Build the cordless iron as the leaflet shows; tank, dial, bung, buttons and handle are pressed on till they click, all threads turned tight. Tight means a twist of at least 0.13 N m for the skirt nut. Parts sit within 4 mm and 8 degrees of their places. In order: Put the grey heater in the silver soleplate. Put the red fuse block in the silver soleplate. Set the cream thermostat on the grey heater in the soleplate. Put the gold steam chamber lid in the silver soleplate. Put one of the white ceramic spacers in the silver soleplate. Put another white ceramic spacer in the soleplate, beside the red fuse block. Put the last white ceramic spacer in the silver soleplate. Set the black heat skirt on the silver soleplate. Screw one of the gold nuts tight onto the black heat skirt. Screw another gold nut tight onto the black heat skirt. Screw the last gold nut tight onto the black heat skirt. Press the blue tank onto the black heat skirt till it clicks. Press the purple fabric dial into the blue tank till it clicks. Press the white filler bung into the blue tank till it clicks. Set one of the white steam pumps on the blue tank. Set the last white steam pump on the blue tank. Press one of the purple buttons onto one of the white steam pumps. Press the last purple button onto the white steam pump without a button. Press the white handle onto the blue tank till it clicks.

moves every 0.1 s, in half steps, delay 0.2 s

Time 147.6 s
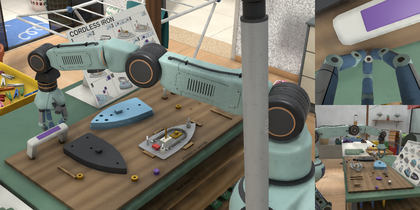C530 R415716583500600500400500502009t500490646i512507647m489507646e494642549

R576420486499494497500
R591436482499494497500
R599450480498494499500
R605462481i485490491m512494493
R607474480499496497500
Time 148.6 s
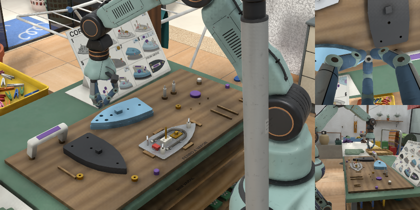C530 R460687574500600500400500492009t500489646i512507647m489507646e529583540

R603534480
R583556485501496498500
R562576488501494498500
R532576492
R510560498498498499500
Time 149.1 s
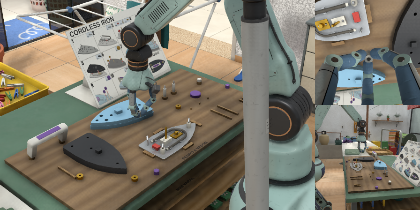C530 R487695569500600500401500488009t500489646i512506647m489507646e543574536

R500534500500498500500
R500512500
hold
hold
R501506503495500498500
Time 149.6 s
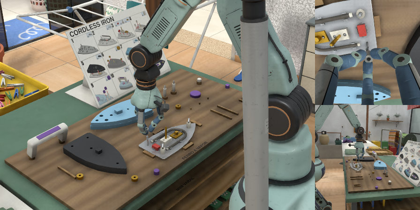C530 R492708568500600500401500485009t500489646i512506647m489507646e538577540

R505512504488500497500
R503514503490500498500
R499516502t501510495i484492491m511494494
R500522500
R500530500
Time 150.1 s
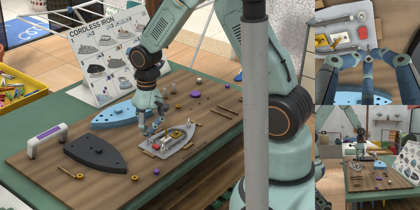C530 R492710569502600494401501485009t500489646i512506647m489507646e537579542

R500532500
R500532500
R500524500
R500514500
R500506500
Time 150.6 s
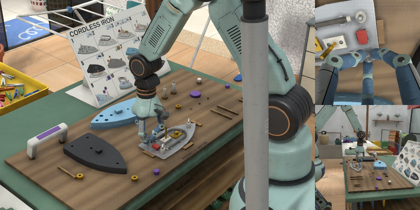C530 R492718569502600494401501485009t500489646i512507647m489507646e531583546

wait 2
Rt501505498i492495496m506497498
Rt500499500i499500500m501500500
Rt500498500i502501500m498501500
Rt500496500i503502500m497502500
Rt500493499i505503499m495503499
Rt500493500m494503500
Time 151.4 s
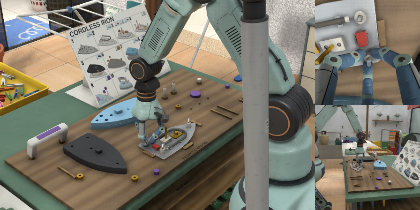C530 R492719569502600494401501485013t500487647i514508647m488508646e531584546

Rt500496500i502501500m497501500
hold
Ri499500500
hold
R500488500
R500468500
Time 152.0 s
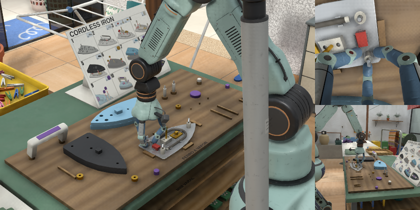C530 R492719569502600494401501485023t500481647i517510647m483510646e531584546

R495448498500512500500t500498500i502501500m498501500
R482432492501534498500
R458440481501556498500t500498500
R430466471501574498500
R411488465502584496500
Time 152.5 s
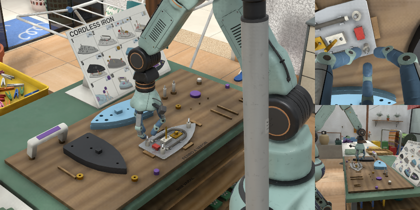C530 R490709568502600494400502497025t500479647i518511646m482510646e536579542

R405502462503588497500
R405510462504590500500
R411518465504588500500
R422522468504580500500
R439522475504566500500
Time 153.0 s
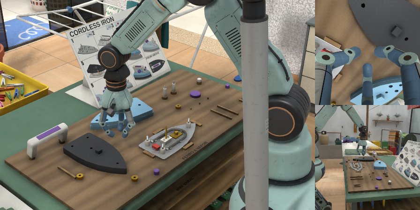C530 R468705559501600497426503567027t500479647i519511647m481511646e527583538

R463516486502544501500
R487508494501520503500
R498500499
hold
hold
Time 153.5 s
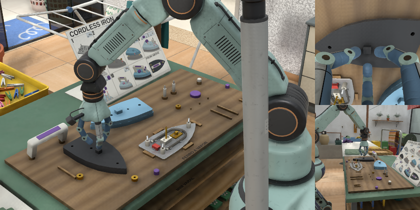C530 R454709553501600500468501595027t500479647i519511647m481511646e517590536

R500516500
R503532499
R503538499
R500530500
R500518500
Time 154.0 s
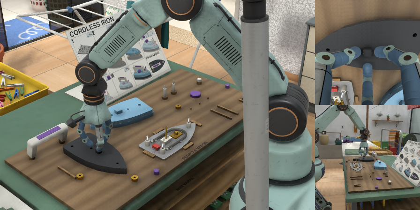C530 R455714553501600500468501595027t500479647i519511647m481511646e515592536

hold
hold
Rt500505500i496498500m503498500
hold
Rt500505500m503498500
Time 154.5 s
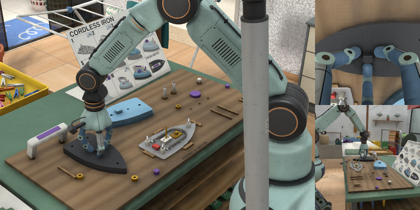C530 R455717553501600500468501595027t500479647i519511646m481511646e514593537

Rt500505500i496497500m504498500
Rt500505500i496498500
Rt500499500i500499500m504498500
Rt500504498i496497498m504498498
Rt500509495i489493493m510494494
R500502500t500515493i483490490m515491491
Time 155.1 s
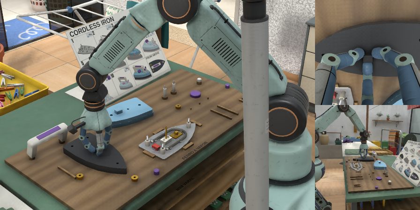C530 R455717553500600500468501595017t500484647i515508647m486508647e514593537

Rt500513494i485491491m513492492
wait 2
R502480501t500509496i488493494m510494495
R509458504500498500500
R529442513500484500500t500511495i486491492m512493493
R551436523500466500500t500510495i487491492m511493493
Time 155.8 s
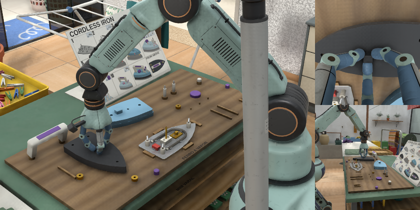C530 R455714553500600500468501595015t500486646i514509646m486508646e515593536

R567442532500450500500t500511494i486490491m513492492
R579456535500440500500t500513494i484489490m515492491
R586468538501434498500t500513493i483489489m516492491
R588476539501432498500
R590484540501432498500
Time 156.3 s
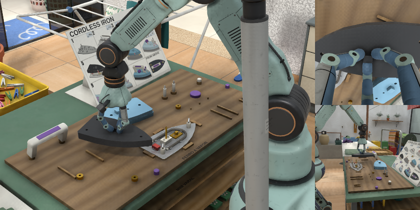C530 R474699562500600500428500569014t500486646i513509646m487508646e533579536

R590490540501434498500
R591494541501432498500
R591498541501432498500
R590506540501432498500
R582514537501434498500
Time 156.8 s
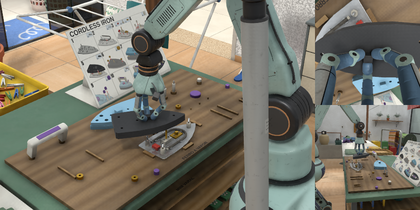C530 R498697573500600500401500513014t500486646i513509646m487508646e547572536

R564520529501444498500i484488489
R542522519501458498500
R520516509501476498500
hold
hold
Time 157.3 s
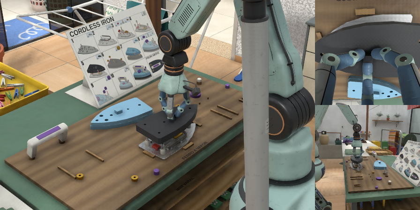C530 R512701579500600500405500470014t500486646i514508646m487508646e551572539

hold
R502504501497494501500
R503508503494490504500
R503512503
R500514500
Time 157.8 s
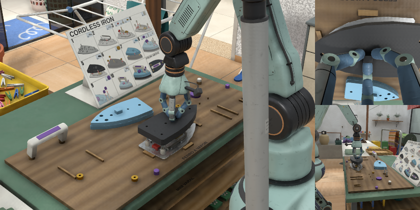C530 R513702579500600499406499466014t500486646i514508646m487508646e550572539

R501516498
R501516498
R500512500
hold
hold
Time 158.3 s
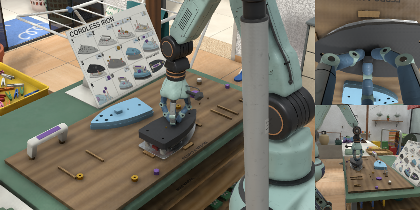C530 R513707579499600497407498464014t500486646i514508646m487508646e549574542

Rt500512494i484487489
hold
R500508500
R500518500
R500522500
R500520500
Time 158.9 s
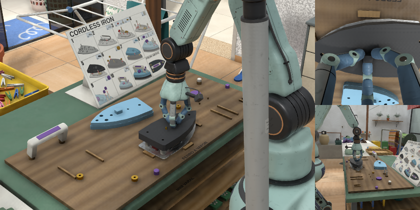C530 R513709580499600497407498464014t500486646i514508646m487508646e547575544

R500516500
R500512500
R500510500
R500510500
hold
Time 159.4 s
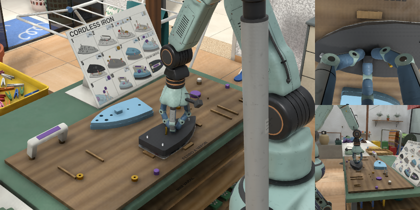C530 R513714580499600497407498464014t500486646i514508646m487508646e545577547

hold
R500502500t500509496i487490493m512494494
Rt500503499i496497498m504498498
Rt500499500i501500500m499500500
Rt500497500i503501500m497502500
Rt500495500i504502500m496502500
Rt500496500
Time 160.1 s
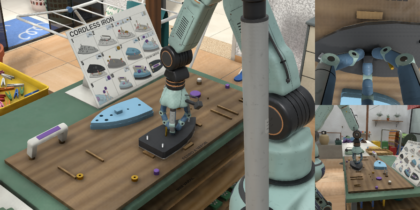C530 R513714580499600498407498464017t500485646i515509647m486508646e544577547

Rm499501500
Rt500497501i502501500
hold
R500500500
R501496498500498500500t500497501
R499480497500494500500i499500500
R496462494500492500500
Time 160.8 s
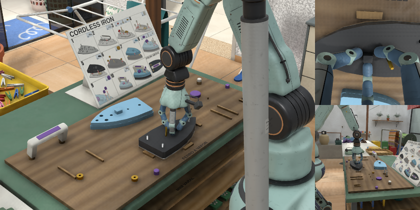C530 R513714579499600497407498464025t500480646i519511646m483510646e544577547

R484448471500488500500m499500500
R469444447500484500500i501500500
R459456429500482500500i501500500m498501501
R454470421500482500500
R452482417500482500500t500499500
